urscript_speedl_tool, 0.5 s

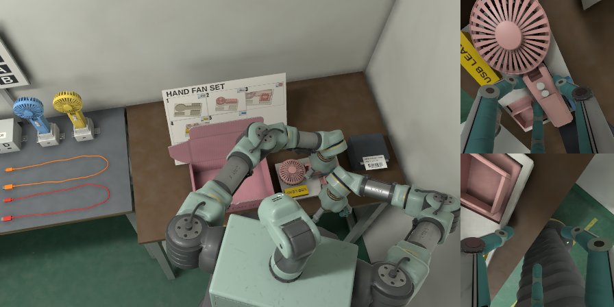R 335 1476 546, 0 100 -1, 21 -1 -98, 87, tips 0 -51 147, 45 26 146, -45 26 146. L 309 1456 686, -2 100 8, -20 -8 98, 49, tips 0 38 153, 28 -13 146, -26 -13 146. Base. Camera 2299, 0 89 46, 100 0 0

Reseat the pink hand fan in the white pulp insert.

speedl(in_tool([-0.001, 0.001, -0.053, 0.00, 0.00, 0.00]), a=5) # right
rq_move(83) # right
set_thumb([0.000, -0.002, -0.001]) # right
set_index([0.000, 0.000, 0.000]) # right
set_middle([0.000, 0.000, 0.000]) # right
speedl(in_tool([0.000, 0.004, -0.054, 0.00, 0.00, 0.00]), a=5) # left
rq_move(192) # left
set_thumb([0.000, 0.000, 0.000]) # left
set_index([-0.012, -0.033, 0.003]) # left
set_middle([-0.005, -0.032, 0.006]) # left
set_base([0.000, 0.000, 0.000])
